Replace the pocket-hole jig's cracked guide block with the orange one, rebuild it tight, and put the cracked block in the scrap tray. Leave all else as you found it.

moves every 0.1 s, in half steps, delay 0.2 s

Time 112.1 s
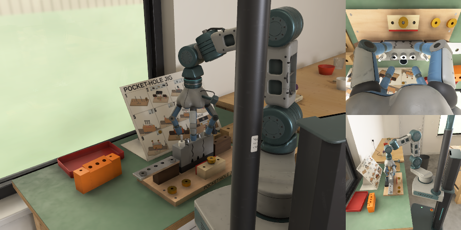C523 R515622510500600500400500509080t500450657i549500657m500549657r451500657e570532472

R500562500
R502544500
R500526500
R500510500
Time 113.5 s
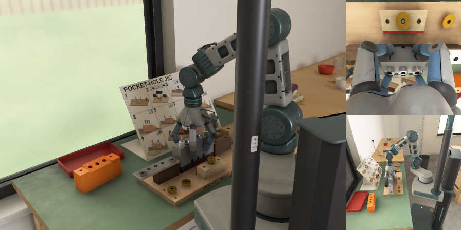C523 R515638511499600501400499509065t500457657i543500657m500541657r459500657e564533475

Rt500510497i481500495m500483495r517500495
Rt500516496i475500493m500477492r524500492
R500496500i477500493
R500476500
R500452500
R500434500t500513496
R500426500
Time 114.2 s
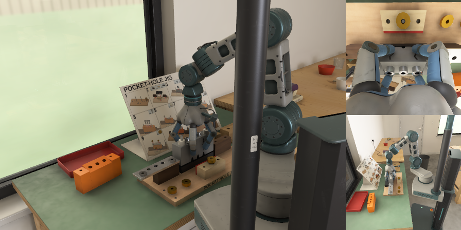C523 R515634511499600501400499509062t500459657i542500657m500540657r460500657e566533474

R498424500
R500424500
R500428500
R502432500e516502497
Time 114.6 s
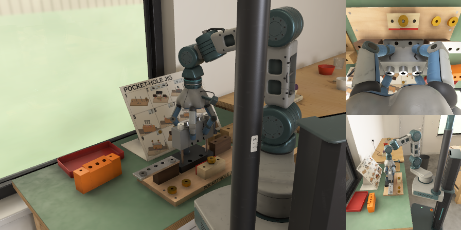C523 R515618511499600501400499509062t500459656i542500657m500540657r460500657e572532470

R514446497
R534464495
R560484494
R584504493
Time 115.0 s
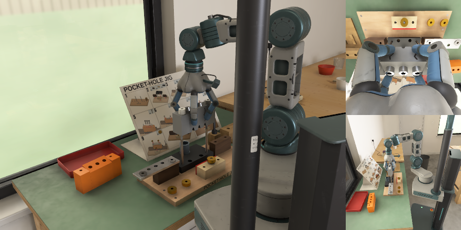C523 R518607510499600501400499509062t500459656i541500657m500540657r460500657e576532468

R594526499
R589544508
R581560518498500498500
R576566521
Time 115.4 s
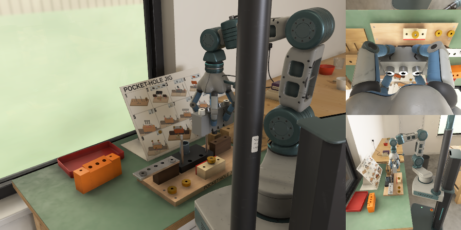C523 R536613510499600501400499509062t500459656i541500657m500540657r460500657e587533460

R572570522
R566572523
R553570520
R540564514
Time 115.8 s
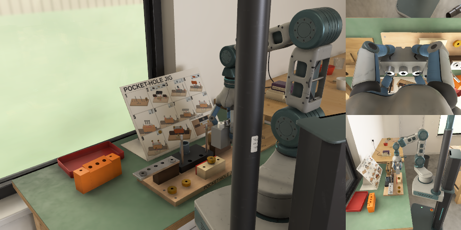C523 R552628515499600500400499509062t500459656i541500657m500540657r460500657e588532460

R520558508
R507552503
R498536500
R498516498
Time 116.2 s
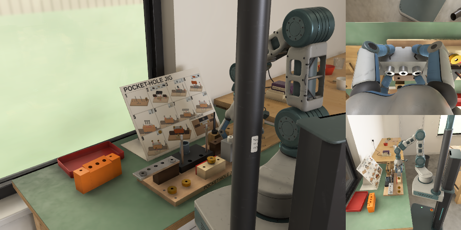C523 R558642517500600500400500509062t500459656i541500657m500540657r460500657e585533467

hold
hold
R500498500
hold
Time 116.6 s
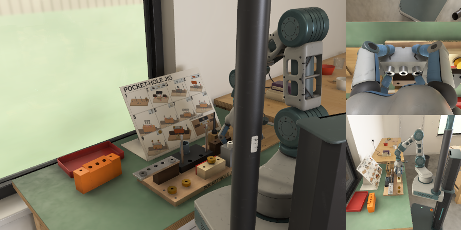C523 R557644517500600500400500509062t500459656i542500657m500540657r460500657e584533468

R500500500t500510497i484500495m499484495r516500495
Rt500503500i494500499m500494499r506500499
R500498500t500499500i501500500m500501500r499500500
Rt500497500i503500500m500503500r497500500
R500492500t500495500i505500500m500505500r495500500
R500470500t500493500i506500500m500508500r492500500
R500444500t500493500i506500500m500508500r492500500
R500428500t500497500i503500500m500505500r496500500
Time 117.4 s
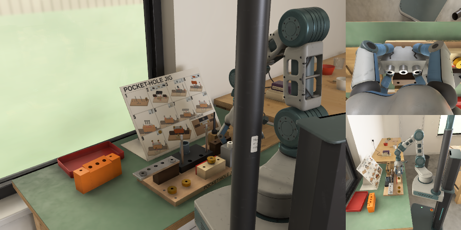C523 R557642517500600500400500509073t500453657i547500657m500545657r455500657e585532466

R497426496500502500500i501500500m500502500
R485444487500510500500
R466466474500518500500
R442486459498528498500e506500499
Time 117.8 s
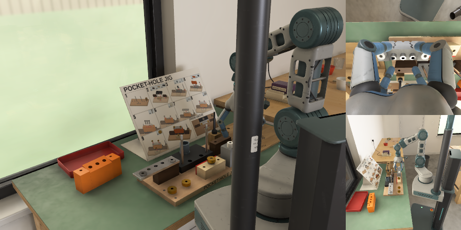C523 R556627516499600501401499512081t500450657i550500657m500549657r451500657e589532458

R421498445498534498500
R407506446498536500500
R398508452498536502500
R394508463498536502500
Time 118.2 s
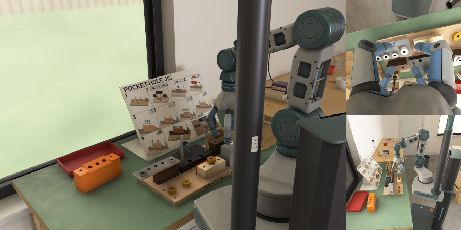C523 R541626506500600501406500535081t500450657i550500657m500549657r451500657e589533459

R392508471500536500500
R390508480500536500500
R387508487498534502500
R388506493498534502500
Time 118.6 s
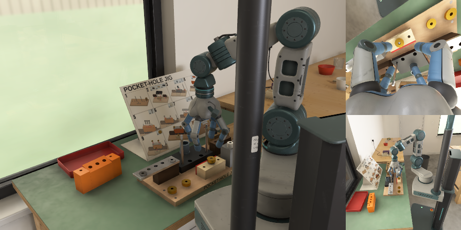C523 R518628499501600501419500559081t500450657i550500657m500549657r451500657e575532468

R389506495500534502500
R389506495500536502500
R390506492500536502500
R390506492500534502500
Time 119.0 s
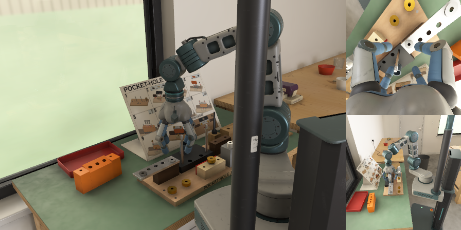C523 R494629498501600500437500578081t500450657i550500657m500549657r451500657e555533474

R389506495500534502500
R389506495500534502500
R391508494502534502500
R391508494502536502500e407532505
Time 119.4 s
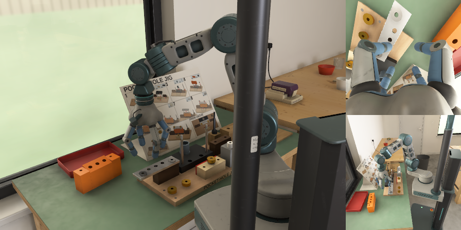C523 R470630496501600500459501591081t500450657i550500657m500549657r451500657e534537477

R389506495500536502500e407536505
R391506494500534502500e408538501
R394506493500532502500
R415506495502526502500
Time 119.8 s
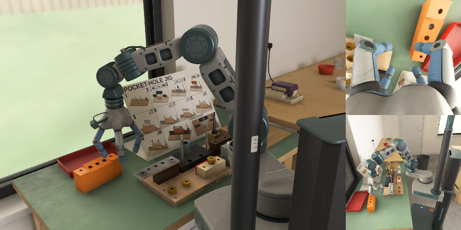C523 R447632495501600500485500599081t500450657i550500657m500549657r451500657e513545478

R442504498502518502500
R471500500500510502500
hold
hold
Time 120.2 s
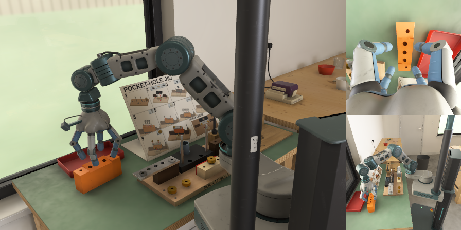C523 R433632494501600500499500600081t500450657i550500657m500549657r451500657e501550477

hold
R500500500
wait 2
R500522498
R497546496500498502500
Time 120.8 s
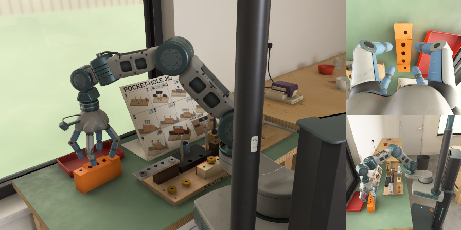C523 R433632494500600500499500600081t500450657i550500657m500549657r451500657e501550477

R498554498
R500548500
R502536500
R502524500
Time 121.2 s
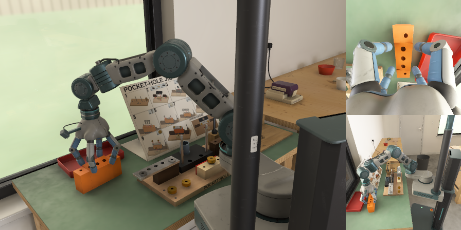C523 R433641494500600500498500600081t500450657i550500657m500549657r451500657e499553478

R500510500
hold
hold
hold
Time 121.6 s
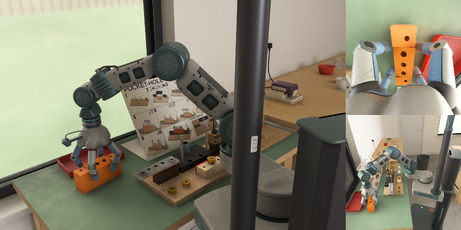C523 R432646494499600500498500600081t500450657i550500657m500549657r451500657e498553478

Rt500504500i495500500m500495500r505500500
hold
Rt500504500
Rt500504500i495500500m500496500r505500500
Rt500504500i495500500m500496500r505500500
Rt500504500i495500500m500496500
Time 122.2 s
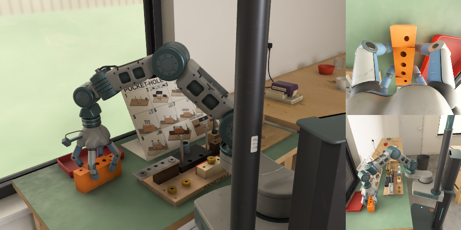C523 R433646494499600500498500600070t500455657i544500657m500544657r456500657e498553478

Rt500504500i501500500m500496500r499500500
Rt500502500i494500499m500495499r506500499
Rt500508498i484500496m500485496r516500496
Rt500514496i475500492m500477492r525500492
R500494500t500515495i475500491m500476492r525500491
R500482500
R511464502500484500500
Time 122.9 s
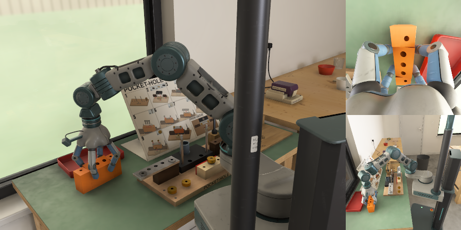C523 R433646494499600500498500600063t500459657i540500657m500540657r459500657e498553478

R530446506500456500500
R551432512500430500500
R572426514500412500500
R585426515500404498500
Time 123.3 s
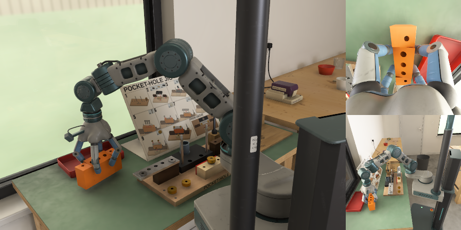C523 R438636495499600500469500595062t500459656i540500657m500540657r459500657e505548478

R590428518500402498500
R590428518500404498500
R590428518500404498500
R592430518500402498500
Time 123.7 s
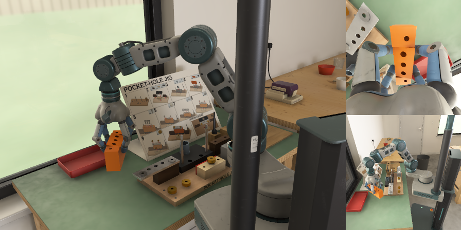C523 R454623498499600500419499559062t500459656i540500657m500540657r459500657e525540478

R593436517500402498500
R598444519500400498500
R602452520500398498500
R606464521500398498500
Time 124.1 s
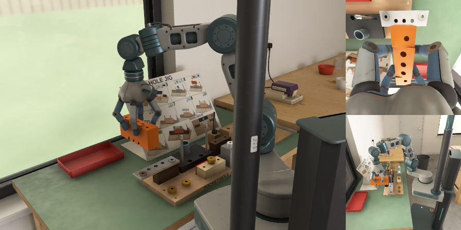C523 R474609502499600500400499491062t500459656i540500657m500540657r459500657e544535477

R609476522500400498500
R611490522500400498500
R611502522500402498500
R594510519500412500500
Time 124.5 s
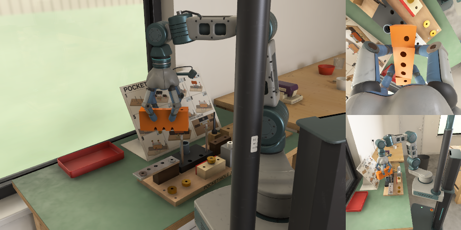C523 R496603506500600500434500425062t500459656i540500657m500540657r459500657e563533473

R568514514500430500500
R538512506500454498500
R515504501502480498500
hold
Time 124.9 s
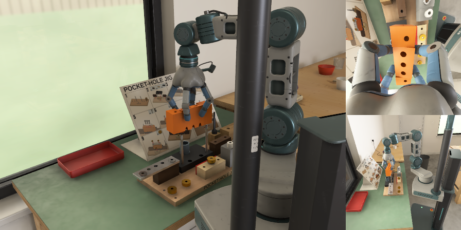C523 R514605510500600499486499401062t500459656i540500657m500540657r459500657e574532469

R500498500
hold
hold
hold
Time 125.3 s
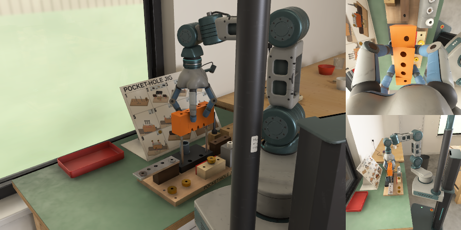C523 R515606510501600500491500400062t500459656i540500657m500540657r459500657e574532469

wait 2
R498500502498500500500
R498504502
R498506502
R500506500
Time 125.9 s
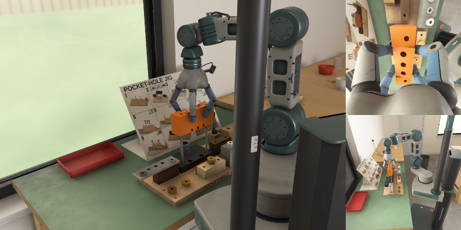C523 R515607510500600499491499400062t500459656i540500657m500540657r459500657e573532470

R500508498
R500508500
R500508500
R500508500
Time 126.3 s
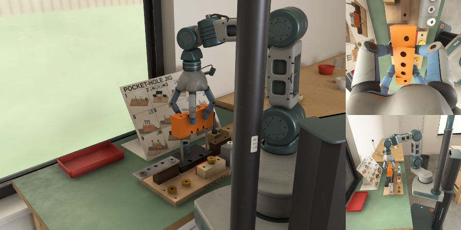C523 R515609510501600499491499400062t500459656i540500657m500540657r459500657e573532470

R502508500
R502508500
R500506500
R500506500
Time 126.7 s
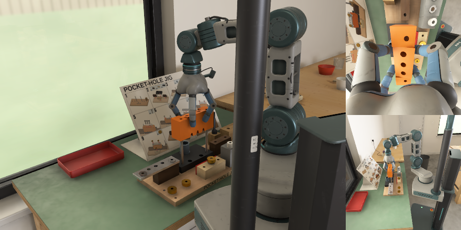C523 R515611510501600499491499400062t500459656i540500657m500540657r459500657e573532470

R500508500
R500506500
hold
hold
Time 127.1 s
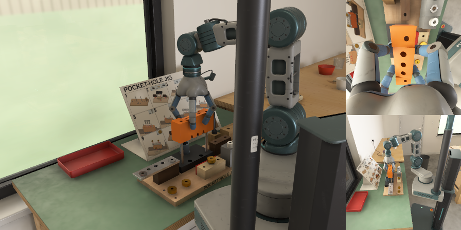C523 R515613511501600499491499400062t500459656i540500657m500540657r459500657e572532470

hold
R502516500
R502538498t500513496m499477492
R502548498m499477492
R500550500m499477492
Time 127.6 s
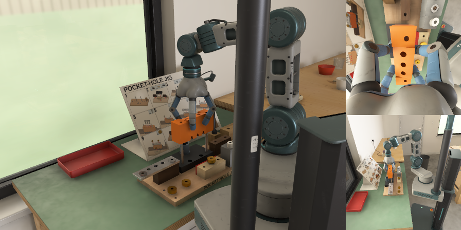C523 R515616510501600499491499400062t500459656i540500657m500540657r459500657e572532471

R500550500m499477492
R502550500m499477492
R502544498m499477492
R502538498m499477492
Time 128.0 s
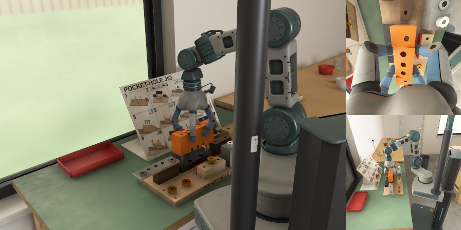C523 R515627510501600499491499400062t500459656i540500657m500540657r459500657e568533473

R500526500m499477492
R500514500m499477492
Rm498477492r524499491
Rm498477492r524499491
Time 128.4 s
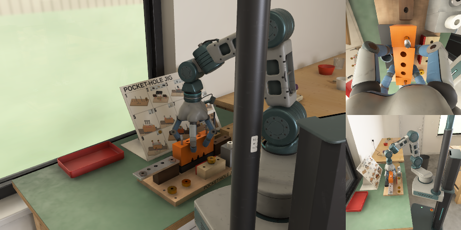C523 R515635510501600499491499400062t500459656i540500657m500540657r459500657e566533475

Ri477499491m498477492r524499491
Ri477499491m498477492r524499491
R500500500t500510497i482500494m499483494r518500494
Rt500503499i494500498m500494498r506500498
R500498500t500499500i501500500m500501500r499500500
R500496500t500497500i503500500m500503500r497500500
R500492500t500495500i505500500m500505500r495500500
R500474500t500484501i517500500m500516500r484500500
R500452500t500484501i518500500m500517500r484500500
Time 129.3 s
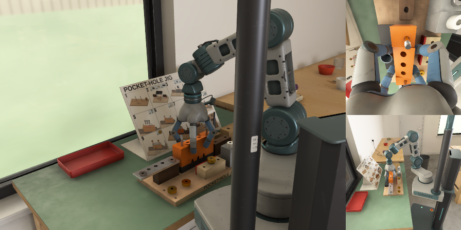C523 R515635510500600499491499400068t500456656i543500657m500543657r457500657e566533475

R500436500t500491500i511500500m500511500r489500500
R500428500t500498500m500504500r497500500
R500430500t500501500i499500500
R500442500
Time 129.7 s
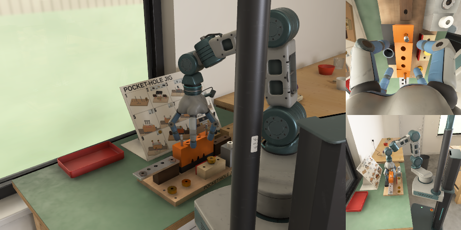C523 R515624510500600500491500400097t500442657i558500657m500558657r442500657e571532472

R500466500
hold
hold
hold
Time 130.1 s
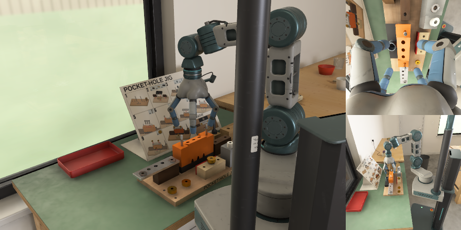C523 R515614510500600500491500400097t500442657i558500657m500558657r443500657e572532470

Ri501500500r499500500
Rt500495502i510500501m500505502r489500501
Rt500483503i531500499m500517503r468500499
Rt500472502i548500493m500528502r452500493
Rt500473499i554500482m500530499r448500483
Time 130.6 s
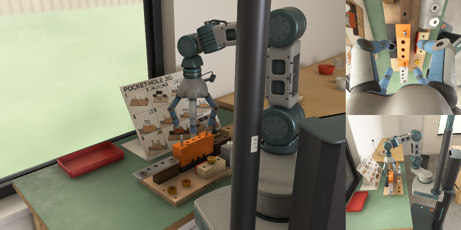C523 R515614510500600499491499400102t500439658i562500658m500560658r438500658e572532470

Rt500481497r466500485
Ri522500486r481500488
Rt500496499i510500492r491500493
Rr494500495
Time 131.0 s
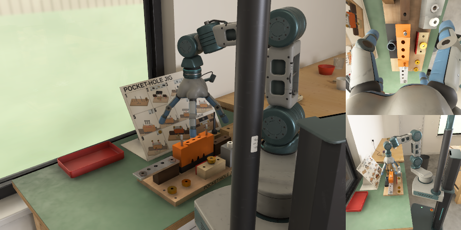C523 R515614510500600499491499400161t500409658i617500644m500592658r385500645e572532470

R504498499500504500500t500506500m500494500r495500496
R522492499500526498500t500512500m500488500
R545484499497552495500
R567474498496578493500t500510499m500490499e540500484
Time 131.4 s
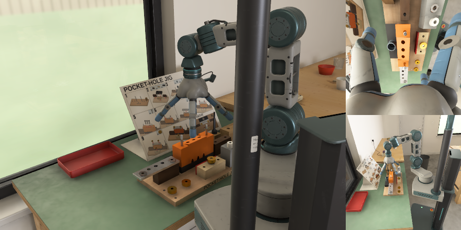C523 R517613510501600499483499401156t500413658i624500638m500588658r377500639e573532470

R584470499496596491500t500511499m500490499
R587474498496604489500t500511500m500489500
R578484500495606485500t500512500m500489500
R566498505496606482500t500513500m500488500
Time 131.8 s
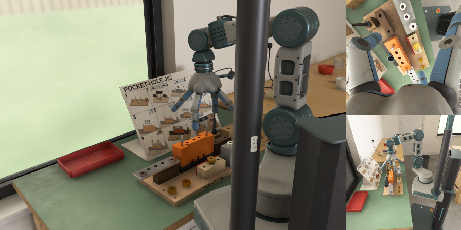C523 R531608510504600496433500426132t500425657i624500638m500576658r376500638e582532465

R558510506500604482500t500512500m500489500
R549526508502604479500t500512500m500489500
R535540513501604477500t500512500m500488500
R524556516503602477500t500512500m500488500
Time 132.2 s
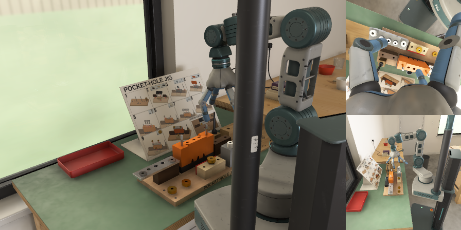C523 R545609510510599488401509495104t500440657i624500638m500563658r376500638e583532463

R514566518505594476500t500512500m500488500
R507558513506574480500t500512500m500488500
R500544510505552487500t500512500m500488500
R499524506505528493500t500512500m500487500
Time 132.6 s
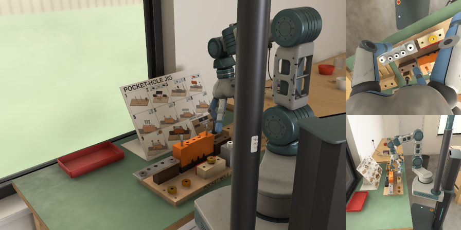C523 R550621513515597481425524562076t500455657i624500638m500550658r376500638e576532470

R500508502t500512500m500487500
Rt500512500m500487500
Rt500505500m500487500
Rt500504500m500494500
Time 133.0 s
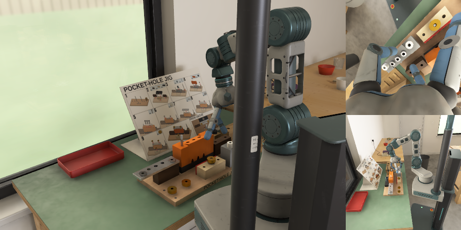C523 R550625514517597480439526575046t500470658i624500638m500535658r376500638e574532472

Rt500501500m500497500
Rt500506498i499500501m500494497r501500501
Rt500501500i500500499m500498499r500500499
Rt500504498i499500501m500492497r502500502
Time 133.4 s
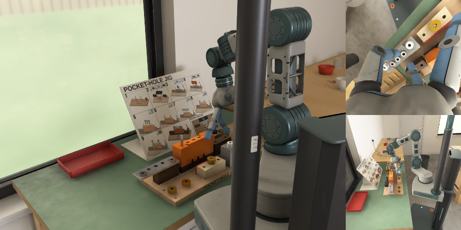C523 R550625514517597481438525574033t500475658i624500638m500527658r376500638e575532472

Rt500506497i495500504m500488495r507500506
R500504500t500508496i493500506m500487494
R503522495t500496502i501500499m500505502r498500498
R507540493498502500500
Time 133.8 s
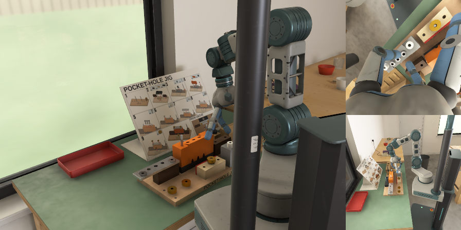C523 R550625514517597481438525574017t500482655i621500640m500517654r380500641e575532472

R507538493m500510505
R503524495
R502510498
Ri501500499
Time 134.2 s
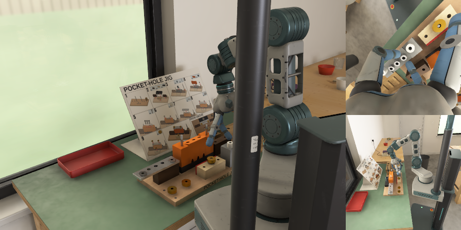C523 R551632513516596479439526574028t500476657i623500639m500523657r377500638e573533474

hold
hold
Rt500505500m500495500
hold
Rt500505500m500495500
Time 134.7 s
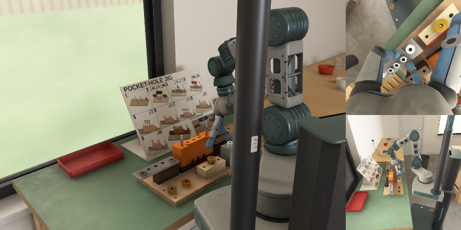C523 R551633513516597480439526575028t500477657i624500638m500523657r376500638e573533474

Rt500505500m500495500
Rt500505500m500495500
Rt500505500m500498500
Rt500503498i499500501m500495497r501500501
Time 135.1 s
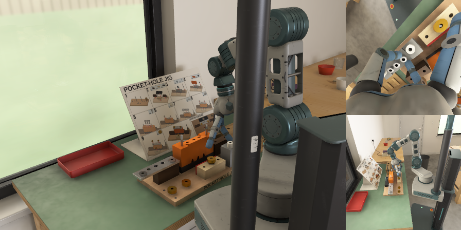C523 R551633513516597480439526575016t500483658i624500638m500518658r376500638e573533474

Rt500506496i495500504m500489494r505500504
R500498500t500509494i493500506m500484491r507500506
R496484503
R493468507i493500505r507500505
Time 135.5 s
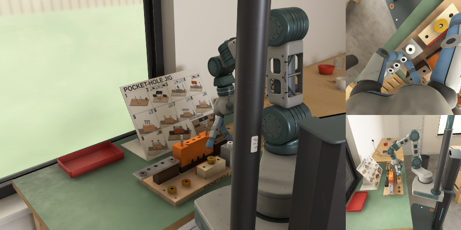C523 R551633513516597480439526575014t500484657i621500641m500517657r380500641e574533474

R492458510i493500505r507500505
R489454508i493500505r507500505
R473452499i493500505r507500505
R453454489i493500505r507500505e494500499
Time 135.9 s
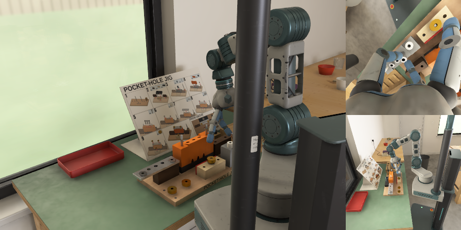C523 R549624515516597480439526575014t500484657i613500647m500517657r388500647e574532472

R426458479i493500504r507500504
R408464470i493500504r507500504
R394472471i492500504r507500504
R390482480500498500500i493500504r507500504
